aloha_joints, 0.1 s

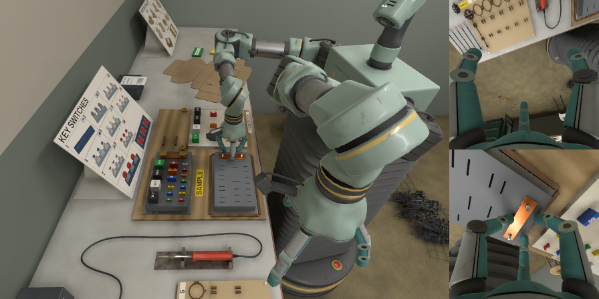R joints 93 25 -100 114 -120 97 -20, 420 -70 60, -2 0 -100, -19 -98 0, 40, tips 0 -29 147, 24 14 147, -24 14 146. L joints 114 -10 75 86 -59 -141 60, 430 439 353, 0 0 -100, 0 -100 0, 142, tips 0 82 147, 71 -41 147, -71 -41 147. Torso joints 307. Base. Camera 617 605 754, -17 -69 -70, -98 21 4
[1.994, -0.167, 1.308, 1.504, -1.038, -2.454, 1.056, 1.00, 0.000, 0.082, 0.147, 0.071, -0.041, 0.147, -0.071, -0.041, 0.147, 1.621, 0.438, -1.750, 1.989, -2.092, 1.685, -0.348, 0.28, 0.000, -0.029, 0.147, 0.024, 0.014, 0.147, -0.024, 0.014, 0.146, 0.307, 0.000, 0.000, 0.000]

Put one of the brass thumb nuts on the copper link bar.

[1.994, -0.167, 1.308, 1.504, -1.038, -2.454, 1.055, 1.00, 0.000, 0.082, 0.147, 0.071, -0.041, 0.147, -0.071, -0.041, 0.147, 1.641, 0.440, -1.741, 1.990, -2.073, 1.698, -0.362, 0.28, 0.000, -0.028, 0.147, 0.024, 0.014, 0.147, -0.024, 0.013, 0.147, 0.307, 0.000, 0.000, 0.000]
